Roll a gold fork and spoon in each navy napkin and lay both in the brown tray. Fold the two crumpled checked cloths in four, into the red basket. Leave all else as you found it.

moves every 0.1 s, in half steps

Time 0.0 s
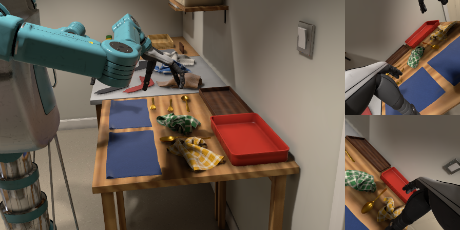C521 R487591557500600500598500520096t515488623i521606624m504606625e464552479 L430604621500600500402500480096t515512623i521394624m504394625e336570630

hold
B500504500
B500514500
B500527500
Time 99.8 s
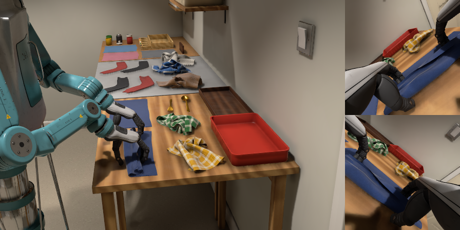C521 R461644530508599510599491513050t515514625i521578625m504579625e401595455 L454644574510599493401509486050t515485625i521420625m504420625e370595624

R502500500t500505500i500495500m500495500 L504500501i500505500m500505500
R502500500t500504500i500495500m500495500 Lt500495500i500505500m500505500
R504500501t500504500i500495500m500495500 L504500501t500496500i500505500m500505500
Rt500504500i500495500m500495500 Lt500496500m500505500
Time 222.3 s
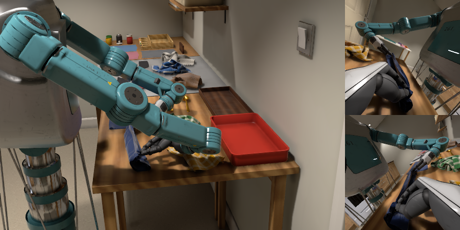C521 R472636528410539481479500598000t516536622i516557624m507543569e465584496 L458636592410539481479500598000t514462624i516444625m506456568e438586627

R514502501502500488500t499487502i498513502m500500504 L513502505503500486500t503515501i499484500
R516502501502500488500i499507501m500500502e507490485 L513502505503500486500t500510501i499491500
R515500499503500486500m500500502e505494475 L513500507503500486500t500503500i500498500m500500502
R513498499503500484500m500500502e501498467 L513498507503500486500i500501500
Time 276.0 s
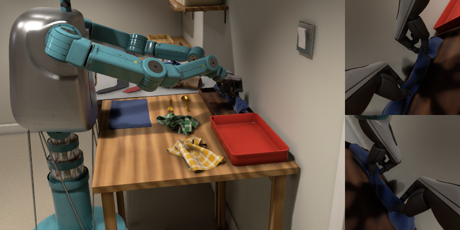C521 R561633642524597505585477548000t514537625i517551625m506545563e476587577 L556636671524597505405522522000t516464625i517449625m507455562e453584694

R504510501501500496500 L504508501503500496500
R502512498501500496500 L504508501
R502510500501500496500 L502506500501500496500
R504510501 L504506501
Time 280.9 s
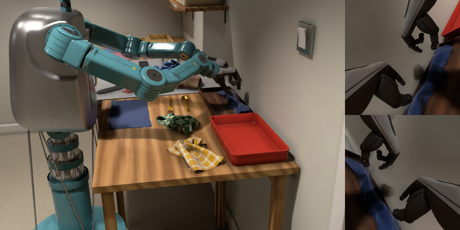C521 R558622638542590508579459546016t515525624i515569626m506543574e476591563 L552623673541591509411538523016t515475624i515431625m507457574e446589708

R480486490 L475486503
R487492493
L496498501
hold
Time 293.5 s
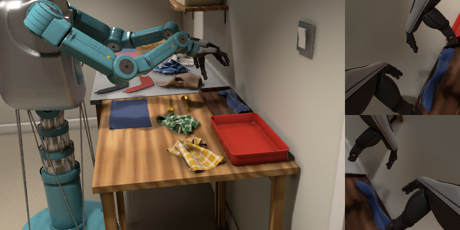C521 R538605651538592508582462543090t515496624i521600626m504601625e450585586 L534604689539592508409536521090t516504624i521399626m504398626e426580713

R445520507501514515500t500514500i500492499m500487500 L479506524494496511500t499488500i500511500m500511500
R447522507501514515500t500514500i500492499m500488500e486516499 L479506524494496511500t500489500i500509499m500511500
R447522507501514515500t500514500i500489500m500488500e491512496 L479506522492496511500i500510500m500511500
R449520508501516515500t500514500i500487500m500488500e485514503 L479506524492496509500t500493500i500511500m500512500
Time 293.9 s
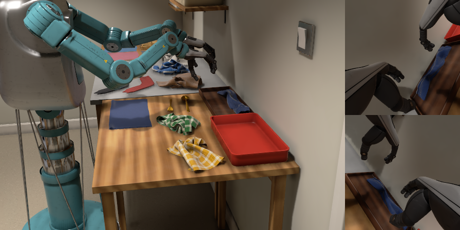C521 R526609652529595505590471533059t515513624i521587625m504586625e446589586 L529605694531595504406530517061t515489625i521412625m504412626e424581718

R447522507503514515500t500511500i500487500m500488500 L479506524494496509500i500501500m500499500
R447522509501514515500i500488500m500488500 L478506526494496511500t500490499i500502500m500500499
R447522507501514515500t500501500i500490500m500495500e484512507 L479504524494496511500t500499500i500503500m500504500
R451526510501514513500t500501500i500495500m500495500e494506501 L479506522494496511500t500499500i500504500m500504500
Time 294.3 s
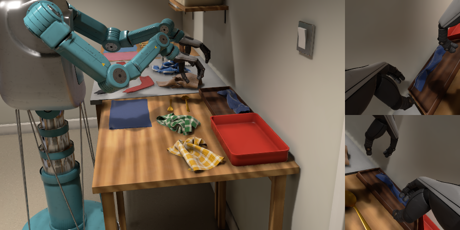C521 R514614654520598504595480523034t515523624i521572625m504572625e442592588 L524607699524597500404524513050t515481624i521417626m504416625e421581721

R454532513499512512500t500499500i500499500m500499500 L477508520496496509500t501493499i500509499m500507499
R458536514498510512500t500506499i500497500m500497500 L474510517498496508500t500502500i500502500m500503500
R458536516500510510500t501500500i500499500m500500501e487506512 L470510514498496508500m500502500
R458536516500510510500t501507499i500495499m500498499e499498504 L471510510499496506500
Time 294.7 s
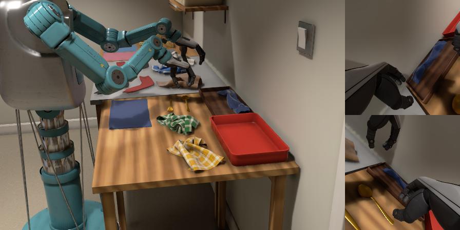C521 R504621657512599502598488514029t515526624i521569625m504570625e439594590 L518609703518598498402518509045t515482624i521422626m504422625e418583725

R460538514498510510500t500499501i500501500m500499500e506494501 L472510508501496506500
R462538515498510510500e503498507 L471512510501496506500
R460538516500510510500i500502501e502496509 L471512510500498508500
R457538518500510510500e507492508 L471510510500498508500
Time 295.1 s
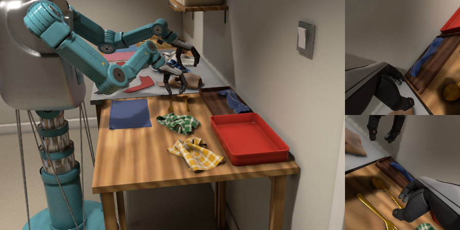C521 R495630660505600501600495507030t515525625i521569625m504569625e440594591 L512611705513599499401514507048t515484624i521422626m504422625e414585727

R462534515498510510500e509490508 L474508509501498506500
R476522507e507494506 L483508505501498504500
R493506503500502502500
R500500500
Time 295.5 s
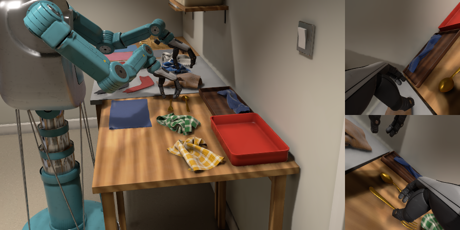C521 R490634662501600500600499502030t515525625i521569626m504569625e441592592 L508612706510599500401510505048t515484624i521422626m504422625e412585729

hold
hold
hold
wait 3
R500510500
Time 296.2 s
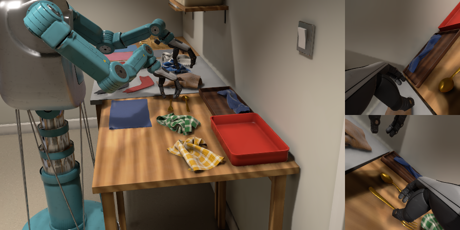C521 R490635662500600500600500502030t515525625i521569626m504569625e441592592 L508612706510599500401510505048t515484624i521422626m504422625e412585729

R500518502
R500522502
R500522502e502498498
R500524500e507494497
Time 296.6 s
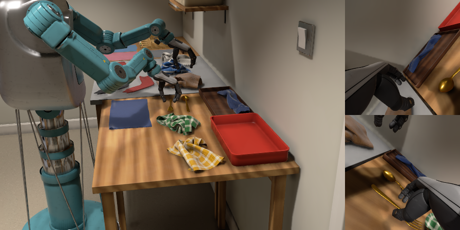C521 R490639662500600500600500502030t515525625i521569626m504569625e440593592 L508612706510599500401510505048t515484624i521422626m504422625e412585729

R502522500e507494497
R500522500
R500522500
R500514500
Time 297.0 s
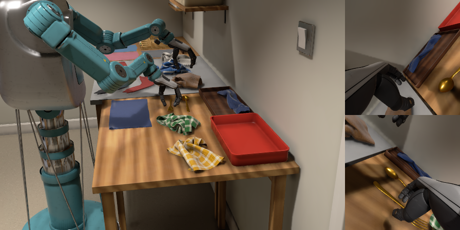C521 R490644662500600500600500502030t515525625i521569626m504569625e441592592 L508612706510599500401510505048t515484624i521422626m504422625e412585729

hold
hold
Rt500507500i500494500m500495500
hold
Ri500493500m500495500
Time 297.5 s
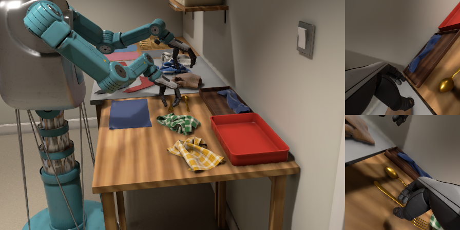C521 R490644663500600500600500502020t515530625i521564626m504565625e441592592 L508612706510599500401510505048t515484624i521422626m504422625e412585729

Rt500506500i500493500m500495500
Rt500506500i500493500m500495500
Ri500493500m500495500
Rt500506499i500493499m500495500
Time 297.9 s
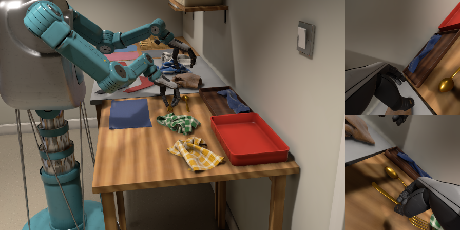C521 R490644663500600500600500502008t516535625i521557626m504560625e441592592 L508612706510599500401510505048t515484624i521422626m504422625e412585729

Rt500506499i500493499m500495500
Rt500501499i500498499m500495500
Rm500495500
Rt500503499i500497499m500499499
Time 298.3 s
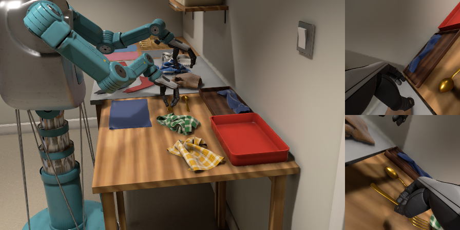C521 R490644662500600500600500502005t515535625i521555626m504555626e441592592 L508612706510599500401510505048t515484624i521422626m504422625e412585729

Rt501511497i499493498m500499498
Rt501518494i499489496m500497497
Rt502521493i499486495m500495498
Rm500494498
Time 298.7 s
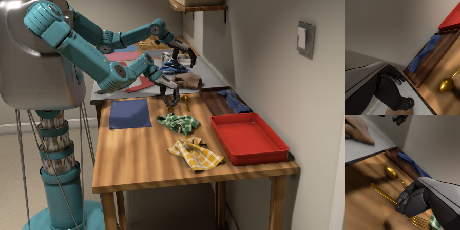C521 R490644662500600500600500502002t515538624i522554626m504556625e441592592 L508612706510599500401510505048t515484624i521422626m504422625e412585729

Rt502519493
Ri498486494
hold
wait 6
R500494500
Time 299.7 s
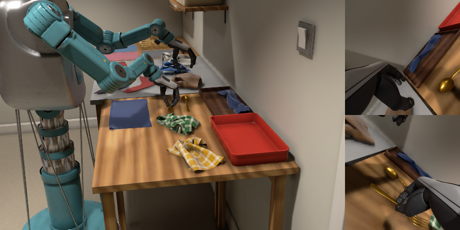C521 R490644662500600500600500502002t515538624i522554626m504555625e441592592 L508612706510599500401510505048t515484624i521422626m504422625e412585729

R500488500
R500484500
R498484498
R496484497
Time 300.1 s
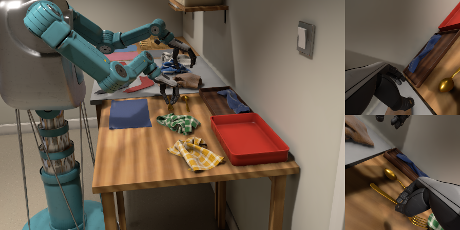C521 R490641662500600500600500502002t515538624i522554626m504556626e441592592 L508612706510599500401510505048t515484624i521422626m504422625e412585729

R495484497
R495486497
R494486499
R492486498
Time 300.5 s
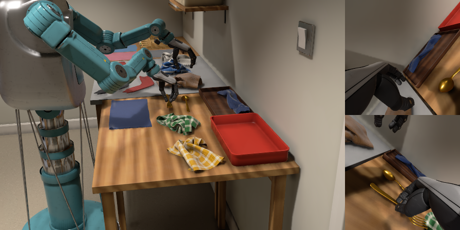C521 R489638662500600500600500502002t515538624i522554626m504556626e441592591 L508612706510599500401510505048t515484624i521422626m504422625e412585729

R493486496
Rt504519493m501493496
hold
hold
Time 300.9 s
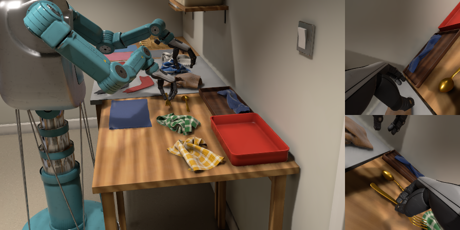C521 R488636661500600500600500502002t515538625i522554626m504555625e441592590 L508612706510599500401510505048t515484624i521422626m504422625e412585729

R482498496500498502500 L502506490500498500500
R465498491499498504500 L502512480
R458498487499498504500t502519493m500495498 L501516476500498502500
R460498486501496504500e494510478 L501516476500496502500
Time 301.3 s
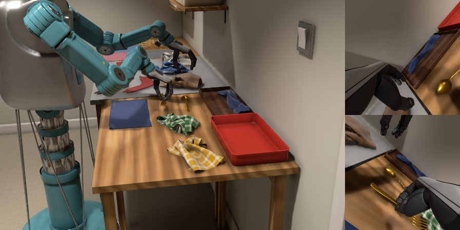C521 R482636660498600500600502503002t516537625i522554626m504555625e440594588 L508615702510600500401510504048t515484624i521422626m504422625e413586727

R458498487501496504500e494510478 L503516476500496502500
R458498485499498504500e492510482 L501516478
R460498487499498504500 L499516477500498500500
R460498487499496504500 L499518477500496500500
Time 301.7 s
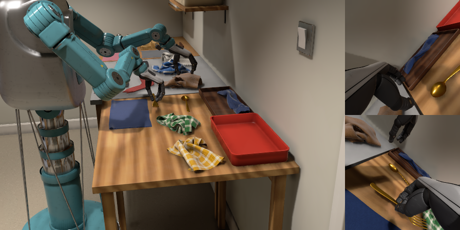C521 R473635657496600500600504506002t515538625i522554626m504555625e438597583 L509618698509600500400509502048t515484624i521422626m504422625e414588723

R460498487499496504500 L499518477
R460498485499496504500 L499516477500498502500
R460500485499498506500 L498518479500496502500
R461502482499498506500 L498518479
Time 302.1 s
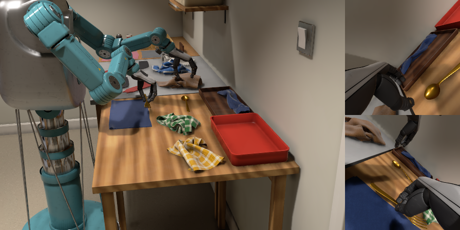C521 R464635654493600500599507508002t515538625i522554626m504555625e435599580 L508622693508600500400508499048t515484624i521422626m504422625e414590720

R461504480499496506500 L499518477500498500500
R464504478498496508500 L497518477500498500500
R464504478498496508500e494506478 L496518479500496500500
R466504478498496508500 L498516479
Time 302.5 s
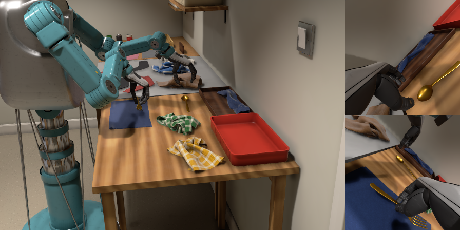C521 R455636649488599499599512511002t515538625i522554626m504555625e433601575 L508626688508600500400508497048t515484624i521422626m504422625e414592716

R466506478498496508500 L498518479500498502500
R464506478498496508500 L498520479500498502500
R464504478499498506500 L499522485
R464506478499498506500 L500526492
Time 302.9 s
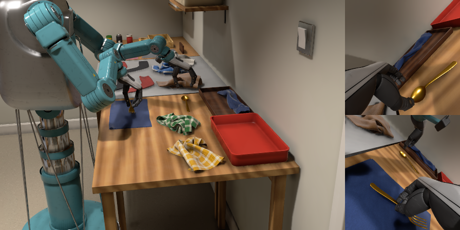C521 R447637644483598498598517513002t515538625i522554626m504555625e430603571 L507630684507600500400507496048t515484624i521422626m504422625e414593713

R467514481499498504500 L499526494
R473522484 L499526494
R483516492500500502500
L500506500
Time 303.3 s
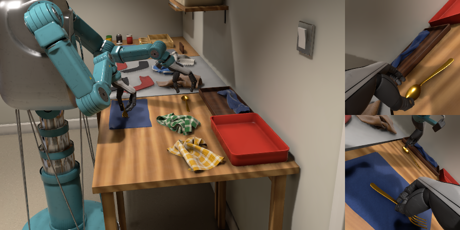C521 R441640641481598497597519514002t515538625i522554626m504555625e426605567 L507635683507600500400507496048t515484624i521422626m504422625e413594712

R500500500
hold
hold
hold
R502502500 L500508498
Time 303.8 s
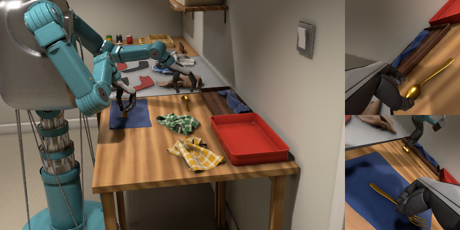C521 R441640641480598497597520514002t515538625i522554626m504555625e426605567 L507635683507600500400507496048t515484624i521422626m504422625e413594712

R504504499500504498500 L498516498
R504504499 L498520498
R502504498500504500500t504519493i498486494m500494497 L498520498
R502504498 L498520498
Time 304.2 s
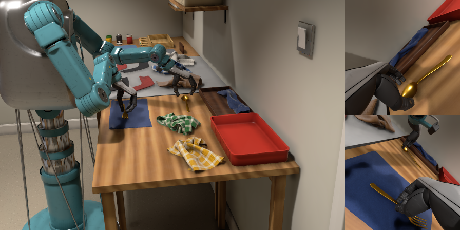C521 R442641641481598498597519511002t516537625i521554626m504555625e426605567 L507639682507600500400507496048t515484624i521422626m504422625e412595711

R502504500500502500500 L498520498
R500506500 L500520500
R500506500 L500518500
L500510500
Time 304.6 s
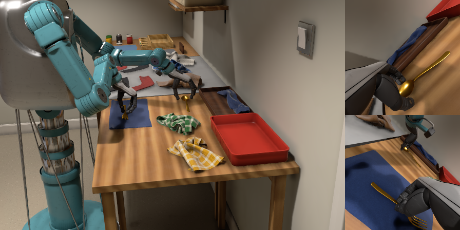C521 R443643641481598498598519511002t516537625i521554626m504555625e426605567 L507643682507600500400507496048t515484624i521422626m504422625e412596710

R500500500 L500504500
hold
hold
Rt502514495i499489496m500496498 Lt500497500i500504500m500503500
Rt501505499i500496499m500498500 Lt500495500i500506500m500505500
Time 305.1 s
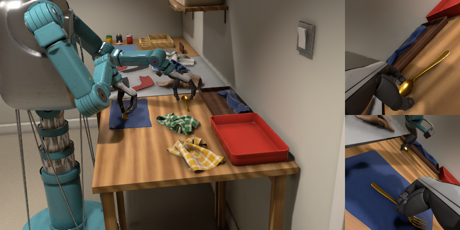C521 R442643641481598498598519511002t516537625i521554626m504555625e426605567 L507644682507600500400507496047t515484624i521422626m504422625e412596710

Rt500499500i500501500m500501500 Lm500505500
Ri500501500 Lt500496500i500506500m500505500
Rt500498499i500502499m500502499 Lt500496500i500506500m500505500
Rt500498500i500502500m500503500 Li500506500m500505500
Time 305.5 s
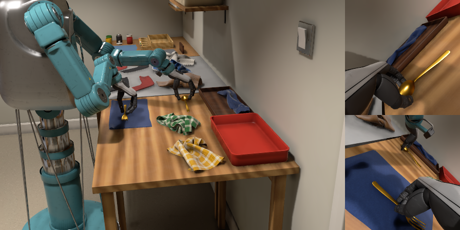C521 R442642641481598498598519511006t516535624i521556626m504557625e426605567 L507644682507600500400507496034t515479624i521430626m504429625e412596710

Rt500495500i500507500m500506500 Lt500496500i500507500m500505500
Rt500491500i500511500m500510500 Lt500496500i500507500m500505500
Rt500493500 Lt500496500i500507500m500505500
Lt500496500i500507500m500505500
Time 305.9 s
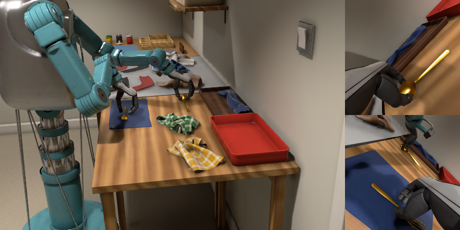C521 R442642641481598498598519511024t515528625i521566626m504566625e426605567 L507644682507600500400507496023t515475624i521438626m504435625e412596710

Ri500502500 Lt500495500i500507499m500505500
Lt500498500m500505500
Lt500501500i500501499m500505500
Lt500502500m500505500
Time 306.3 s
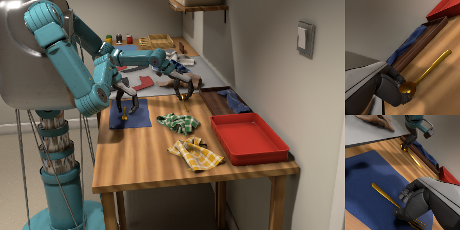C521 R442642641481598498598519511026t515527625i521567626m504567625e426605567 L507644682507600500400507496016t515473625i521443625m504441625e412596710

Lm500505500
Lm500505500
Li500499500m500505500
Lt500495499i500501500m500501499
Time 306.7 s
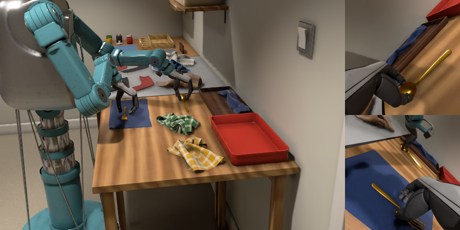C521 R442642641481598498598519511026t515527625i521567626m504567625e426605567 L507644682507600500400507496016t515475625i521442625m504446626e412596710

Lt500491498i500503499m500501498
Lt500493499i500502500m500499499
hold
hold
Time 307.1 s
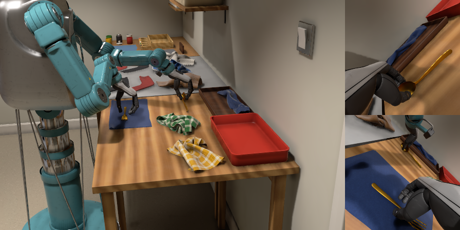C521 R442642641481598498598519511026t515527625i521567626m504567625e426605567 L507644682507600500400507496009t515468624i521443625m504446625e412596710

hold
R500498500
hold
hold
R500498500
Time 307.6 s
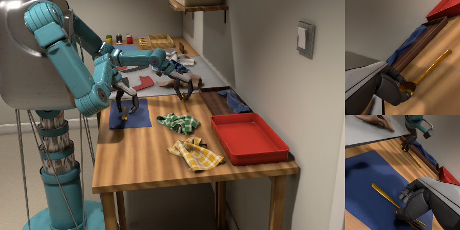C521 R442642641481598498598519511026t515527625i521567626m504567625e426605567 L507644682507600500400507496008t515468624i521443625m504446625e412596710

R500490500
R500480500
R500476500e511494504
R500478500
